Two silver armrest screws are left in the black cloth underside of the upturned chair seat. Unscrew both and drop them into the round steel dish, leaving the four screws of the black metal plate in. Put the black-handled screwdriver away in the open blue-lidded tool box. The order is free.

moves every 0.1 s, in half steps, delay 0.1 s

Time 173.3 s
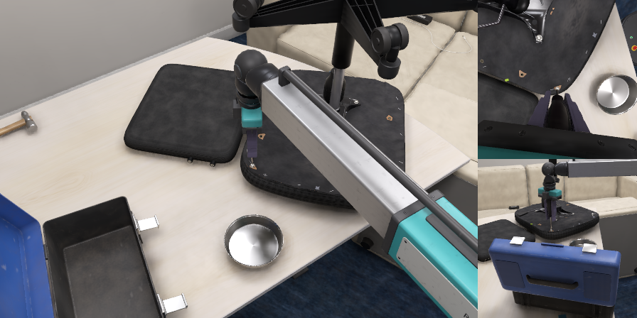C550 R501733455500600500509500400032e514662434

R500506500500408500500
R500506500500406500500
R500506500500406500500
R500506500500408500500
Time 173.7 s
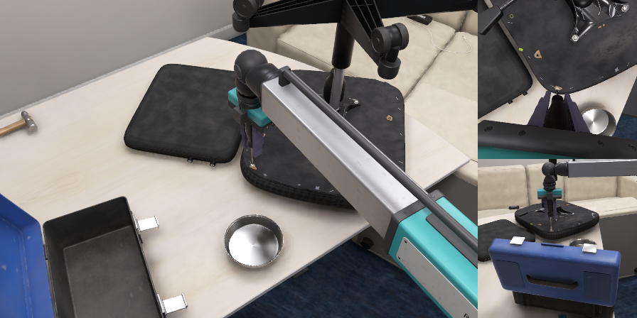C550 R501733455500600500569500427032e514662434

R500506500500408500500
R500506500500408500500
R500506500500408500500
R500506500500410500500
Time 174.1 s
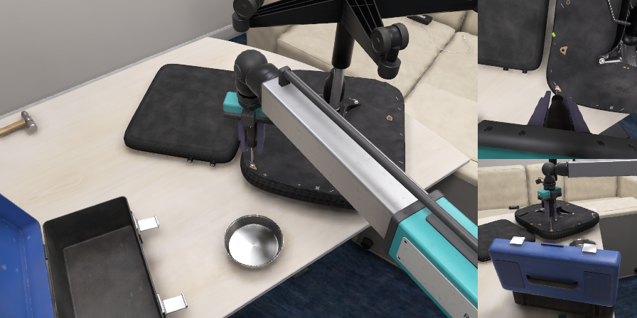C550 R501733455500600500599500485032e514662434

R500502500500438500500
R500498500
R500496500500522500500
R500496500500564500500
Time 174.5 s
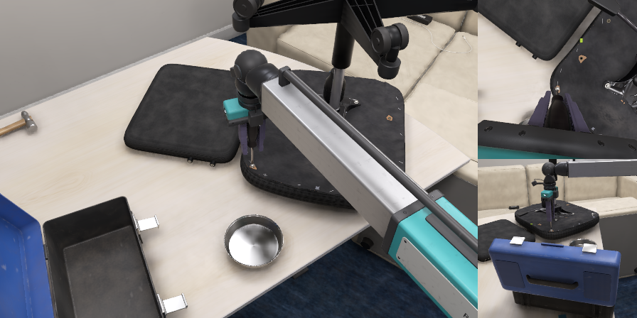C550 R501733455500600500596500528032e514662434

R500498500500586500500
R500498500500590500500
R500500500500590500500
R500500500500590500500
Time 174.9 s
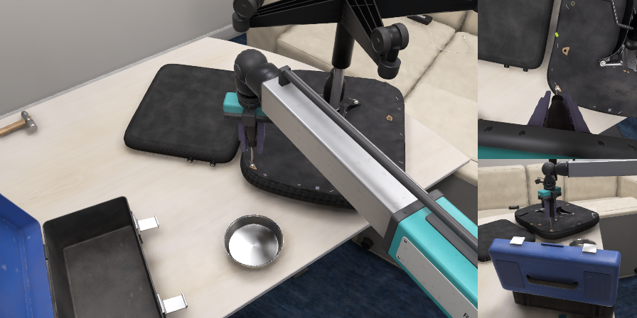C550 R501732455500600500597500474032e514661434

R500500500500590500500
R500498500500590500500
R500498500500590500500
R500500500500592500500
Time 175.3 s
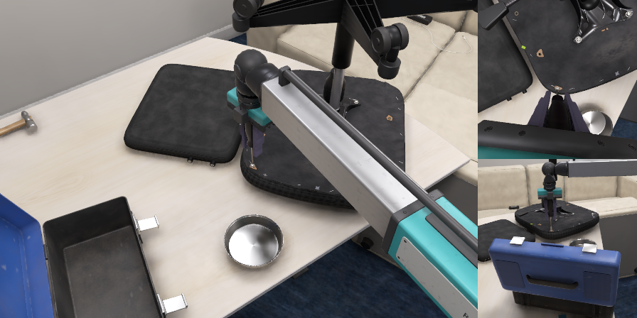C550 R501732455500600500561500421032e514661434

R500500500500592500500
R500500500498590500500
R500498500498590500500
R500500500500590500500
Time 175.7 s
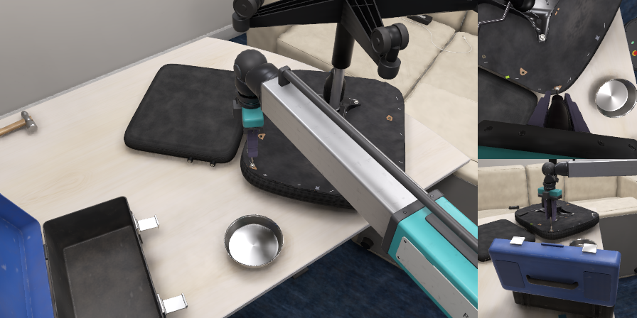C550 R501732455500600500499500400032e514661434

R500500500500590500500
R500500500500590500500
R500500500500592500500
R500500500500592500500
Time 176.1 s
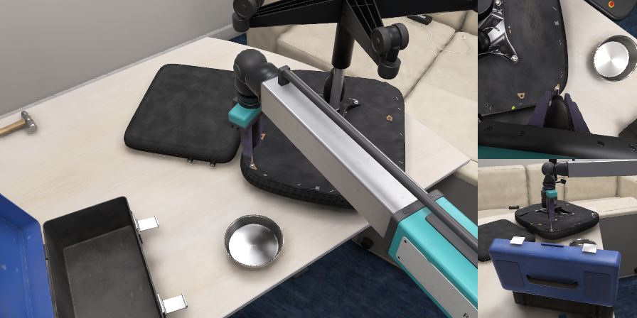C550 R501732455500600500438500422032e514661434

R500500500500590500500
R500500500500566500500
R500504500500532500500
R500506500
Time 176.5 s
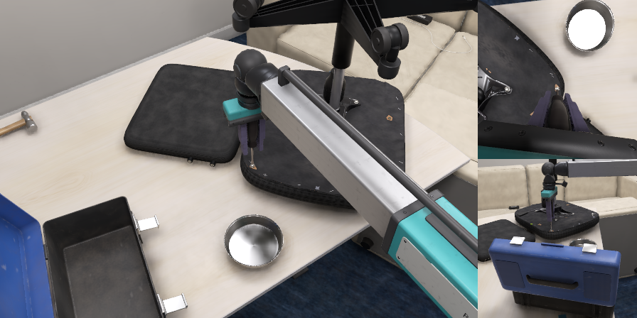C550 R501732455500600500404500471032e514662434

hold
hold
hold
hold
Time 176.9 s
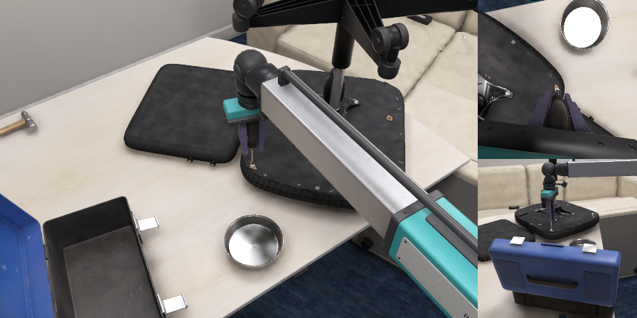C550 R501733455500600499403500475032e514662434

R500504502
R500500502
R499496504502504500500
R500496502500532500500
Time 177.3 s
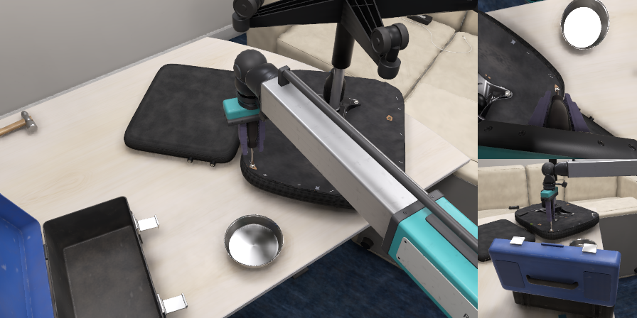C550 R501733455500600500403500475032e514662434

R500498500500556500500
R500504500500544500500
R500508500
hold
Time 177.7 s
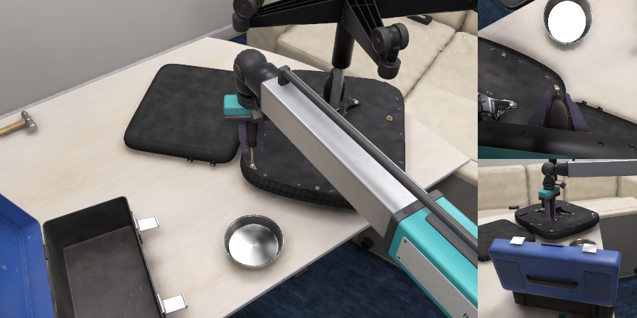C550 R501732456500600500400500502032e514662434

hold
R500500500
R500496500500496500500
R500496500500482500500
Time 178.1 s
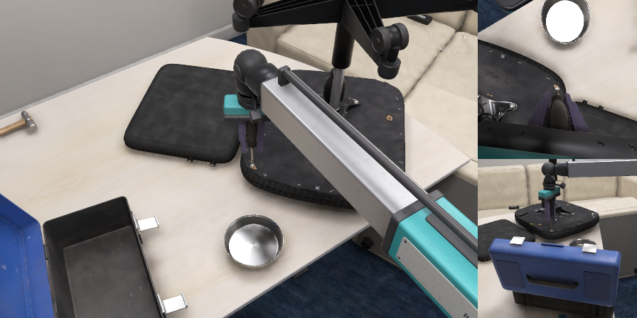C550 R501733456500600500400500503032e514662434

R500498500500470500500
R500504500500476500500
R500508500
hold
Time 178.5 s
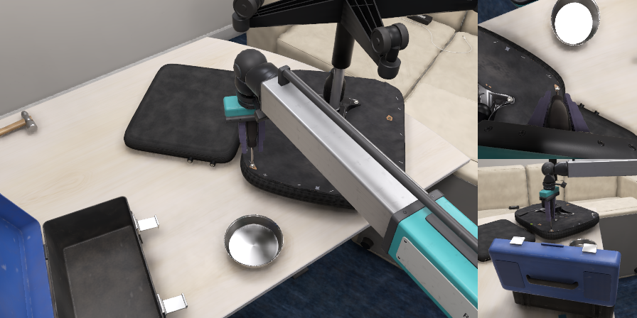C550 R501732456500600500401500488032e514662434

hold
R500506500500462500500
R500506500500426500500
R500506500500410500500
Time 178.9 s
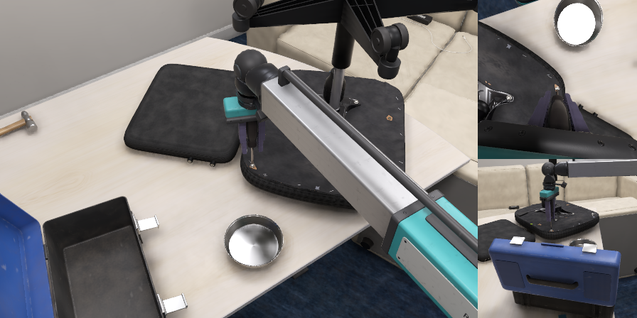C550 R501732456500600500402500478032e514662434

R500506500500408500500
R500506500500408500500
R500506500500408500500
R500506500500408498500
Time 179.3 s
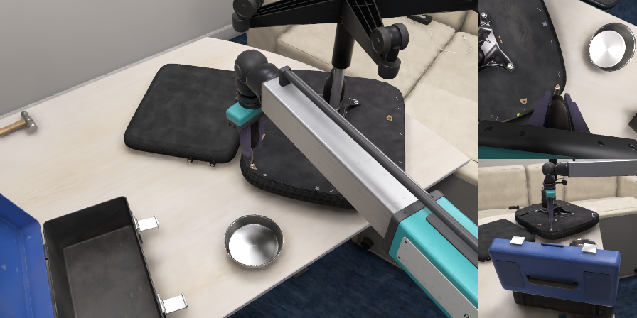C550 R501732455500600500437500423032e514662434

R500506500500408498500
R500506500500408500500
R500506500500408500500
R500506500500408500500
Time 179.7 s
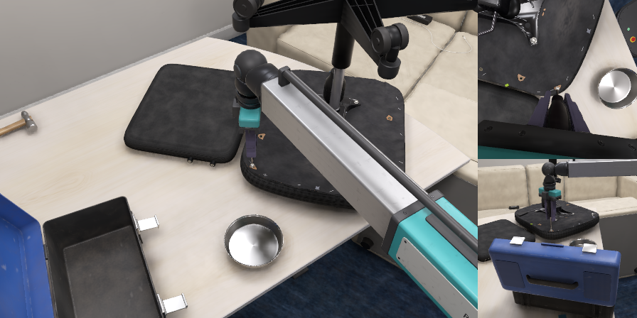C550 R501733455500600500499500400032e514662434

R500506500500408498500
R500506500500408500500
R500506500500408500500
R500504500500410500500
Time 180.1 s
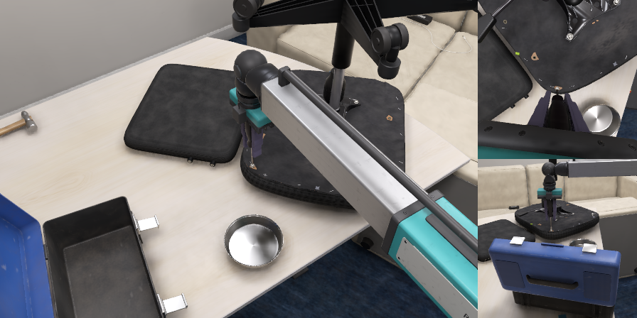C550 R501733455500600500561500421032e514662434

R500504500500410500500
R500504500500408500500
R500504500500408500500
R500504500500408500500
